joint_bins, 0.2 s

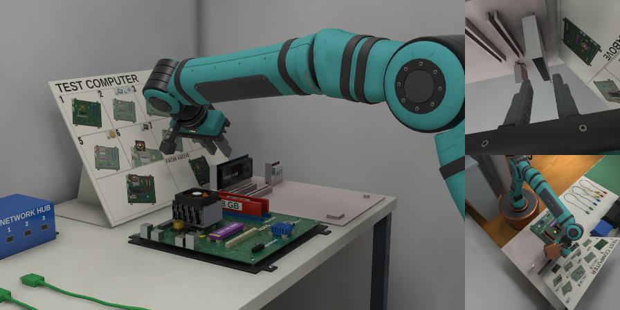R joints -18 26 73 -48 75 89, 952 125 100, 36 -64 -68, 87 50 -1, 28. Camera -272 720 388, 87 -45 -22, -46 -89 -1

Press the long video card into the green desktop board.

128 128 128 128 128 128 64
